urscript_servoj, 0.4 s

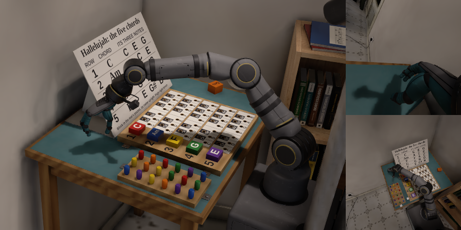R joints 13 41 49 68 -26 46 -8, 601 207 76, 0 0 -100, 79 61 0, 41, tips 13 12 104, 20 66 106, 5 66 105. Torso joints 349. Base. Camera -87 1269 918, 33 -78 -52, -90 -43 7
servoj([0.2302, 0.7231, 0.8590, 1.1850, -0.4472, 0.8095, -0.1355])
rq_move(124)
set_thumb([0.013, 0.012, 0.104])
set_index([0.020, 0.066, 0.106])
set_middle([0.005, 0.066, 0.105])
set_torso([0.349])
set_base([0.000, 0.000, 0.0000])

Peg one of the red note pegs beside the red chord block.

servoj([0.2312, 0.7167, 0.8596, 1.1904, -0.4464, 0.8082, -0.1312])
rq_move(125)
set_index([0.020, 0.066, 0.105])
set_base([-0.010, 0.000, -0.0009])
